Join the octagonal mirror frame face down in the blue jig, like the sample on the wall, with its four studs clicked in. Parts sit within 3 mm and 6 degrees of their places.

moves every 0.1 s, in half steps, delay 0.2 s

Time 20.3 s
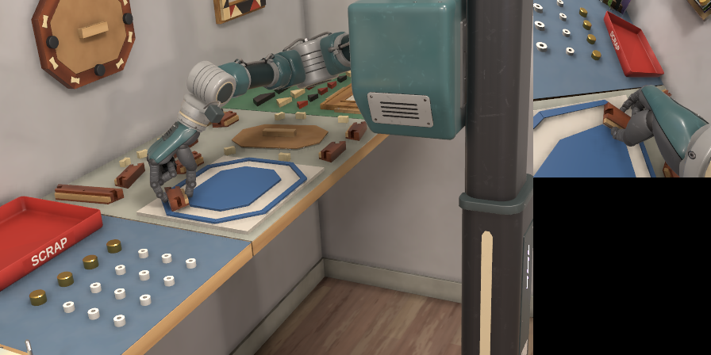C522 R440639575500600501403500474019t516523625i516568625m506545562r489542556l478542551e516599646

hold
hold
hold
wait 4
Rt500508498i500494499
Rt501500500i500499500
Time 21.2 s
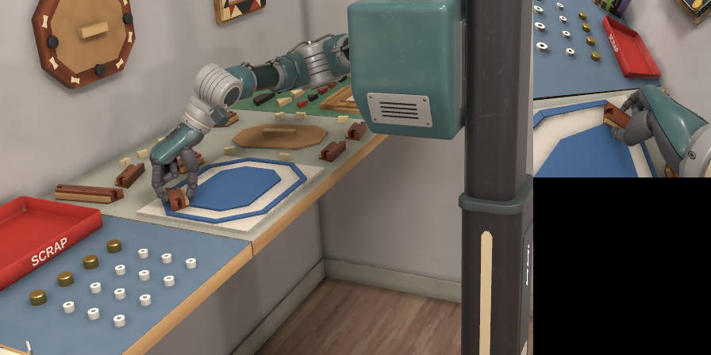C522 R441639575497600500403498474019t516523625i516568625m506545562r489542556l478542551e517600646

Rt500499500i500501500
Rt500498500i500501500
Rt500498500i500502500
Rt500498500i500503500
Rt500496500i500505500m500499504r500500503l501498502
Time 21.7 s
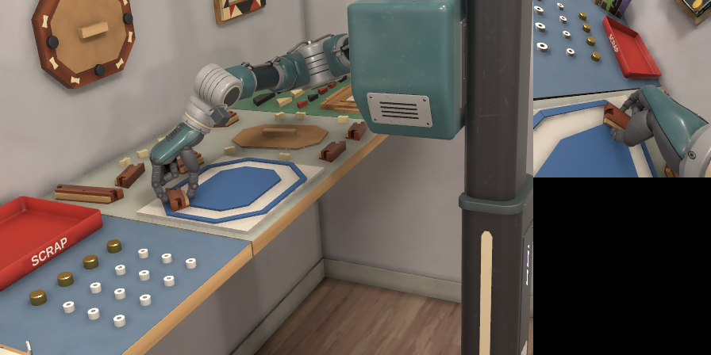C522 R441639575497600500403498474022t515520625i515570625m506545562r489542556l478542551e517600646

Rt500497500m500498507r500499504l501498503
Ri500503500m500499508r501497504l500498506
Rm500499507r500499505l500499505
Ri500501500m500500505r500499505
hold
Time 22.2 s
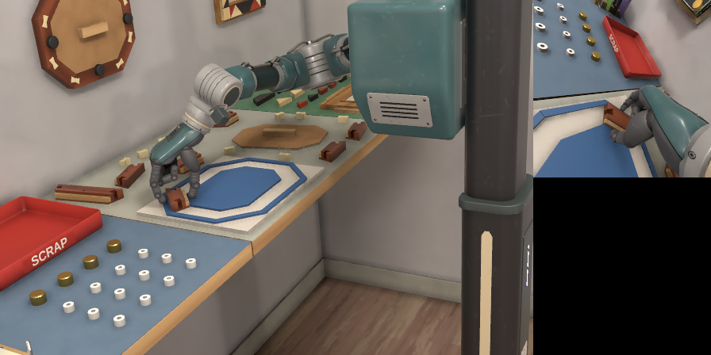C522 R441639575497600500403498474028t515517625i515576625m506544571r490540561l478539557e517600646

Rl501500502
Rm500500501r500500502
hold
hold
R502486496t500498500i500503500
R502474499
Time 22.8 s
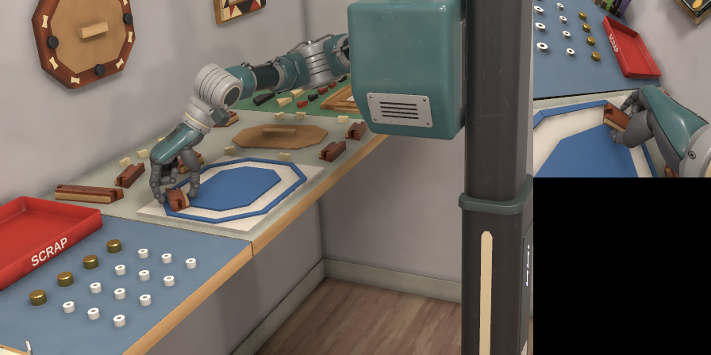C522 R441639575498600500403498474028t515517625i515576625m506543574r490540566l479539560e517600646

R501468509501506502500
R501470525500512500500
R502480555500524500500
R502492582501538502500e534492533
R503500603499548503500
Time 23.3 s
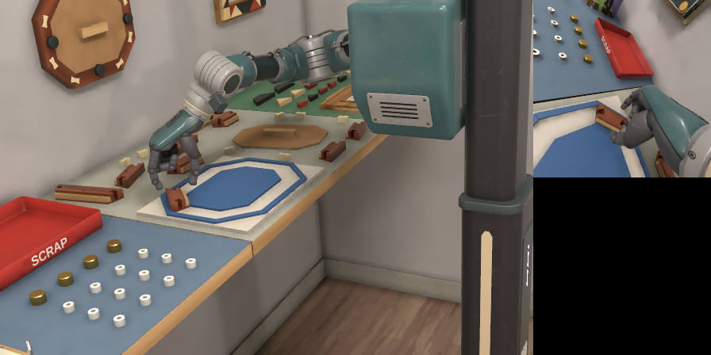C522 R441632584497600500401497487031t515515625i515579625m506543574r490540566l479539560e518597649

R503500615499552503500
R503500619500554500500
R502500617501554502500
R501502611501550502500e531494521
R502506601503546501500e524492516
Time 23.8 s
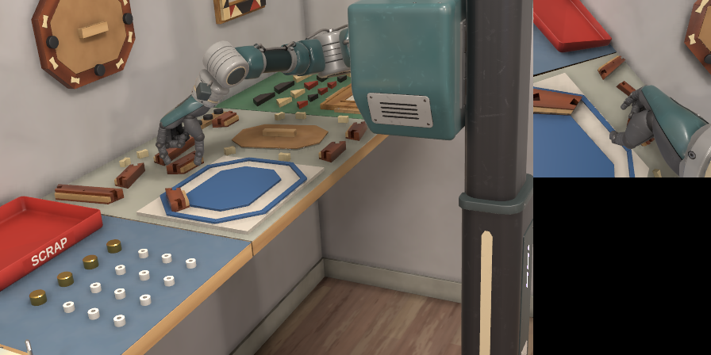C522 R441632613495600501405495531031t515515625i515579625m506543574r490540566l479539560e530597658

R502506573503534501500
R500508544501520502500
R500506519500510500500
hold
hold
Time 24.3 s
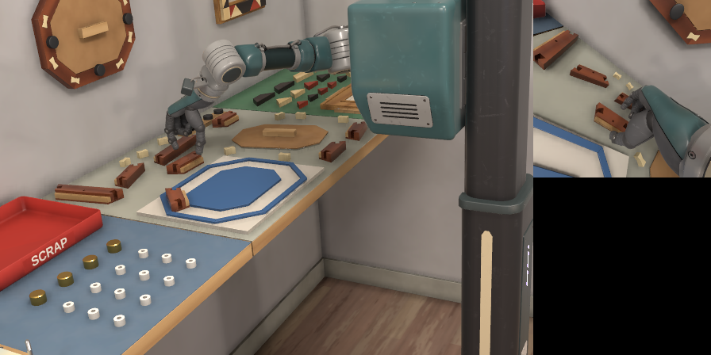C522 R442634631495600503417495555031t515515625i515579625m506543574r490540566l479539560e534596660

hold
R498508492
R496518489
R496526489
R498528492501502502500t500504500i500498500
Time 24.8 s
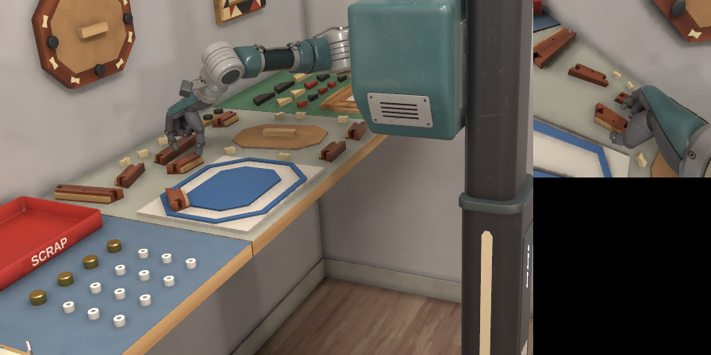C522 R441636630496600503417495555031t515515625i515579625m506543574r490540566l479539560e533597660

R499524494t500506500i500495500
R501514497502500499500
R502506496t500505500i500496500
R501502497500500500500t500504500i500496500
R501500497t500504500i500496500
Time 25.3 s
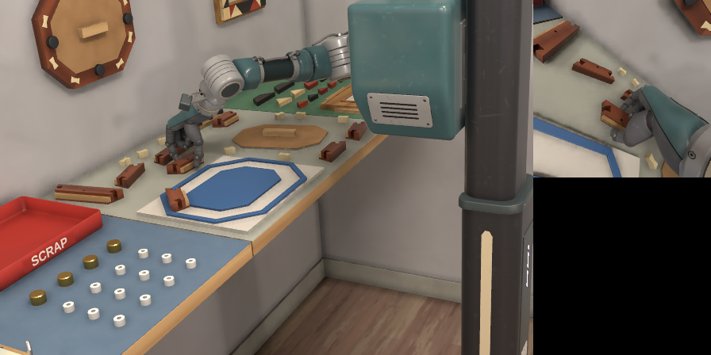C522 R441641629496600504417494556023t515521625i515574625m506543574r490540566l479539560e533600658

Rt500504500i500496500
Rt500502500i500499500
Rt500505499i501496500m500500499r500500499l500500499
Rt500510497i501490498m500500497r500500497l500500498
Rt501514496i502486497l501500497
R501498497m500500497r500500497
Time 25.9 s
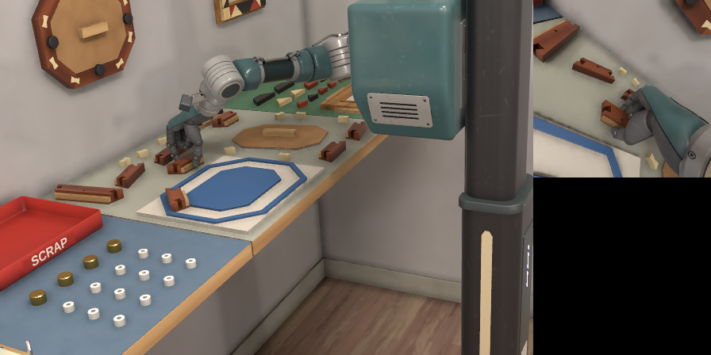C522 R441641629495600503417494556018t515525624i515572625m506543573r490540565l479539559e534600658

R501486497t501514497i501485497m500500497r500500497l501501497
R501470497m500500497r500500497
R502454492500496500500m500500497r500500497l500500498
R504446484500490500500m500500497r500500497l500500498e493472509
R508456463499476498500
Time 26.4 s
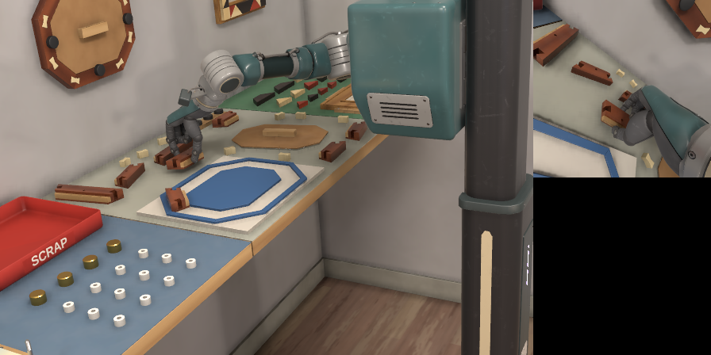C522 R441636628495600503417494555017t515525624i515571625m506543568r490540561l479540555e533598659

R514478438498458497500i502486497m500500497r500501497l500501498
R520492412499440494500
R522498396499428494500
R523498386498424492500m500501498r500501499l500501499e486492496
R523498386498422492500e476488491
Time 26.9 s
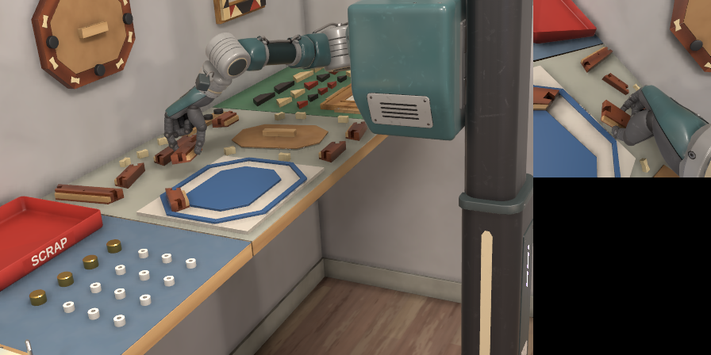C522 R445630611499600501401498515017t515525624i515571625m507543564r490541557l478540552e532595660

R523498386499420494500
R523500386500422493500m500501499r499501499l500501499
R522500385503422494500
R523500386501422495500
R522502399501430495500
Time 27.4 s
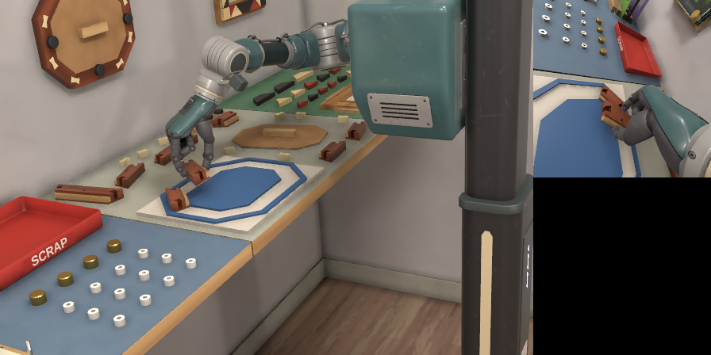C522 R451630578505600504421506440018t515525624i515571625m506545562r490542556l478542551e522592654

R518504417502444496500
R511508445503462498500
R508510470502480499500
R505506488500492500500
hold
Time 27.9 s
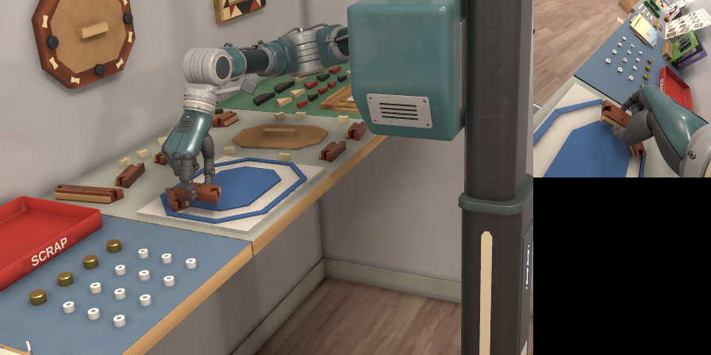C522 R455632562506600508449510415018t515525624i515571625m506545562r490542556l478542551e511593645

hold
hold
hold
R499504498498500501500
R500510500498498504500
R501516502
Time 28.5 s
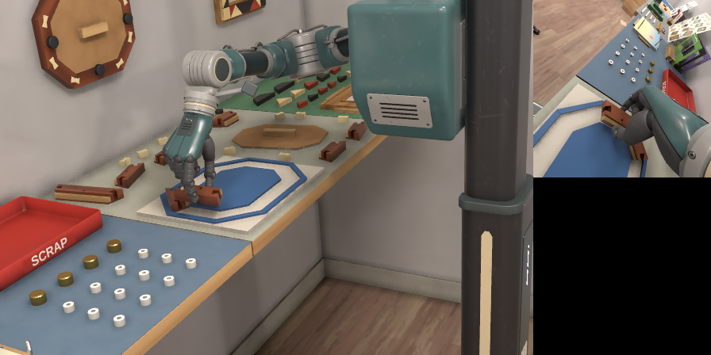C522 R455632562505600507450509414018t515525624i515571625m506545562r490542556l478542551e511593645

R502520499
R500520496
R500518496
R497512495
R495506496e496496498
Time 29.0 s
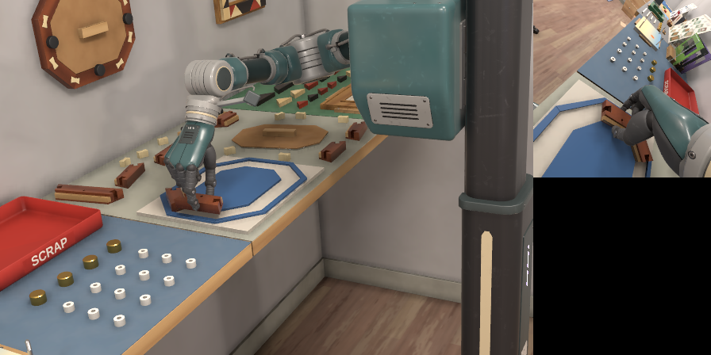C522 R455637562504600506450507414018t515525624i515571625m506545562r490542556l478542551e513596645

R493502492
R491500493
R493500492498500501500
R497502495493500504500
R501504497488500507500
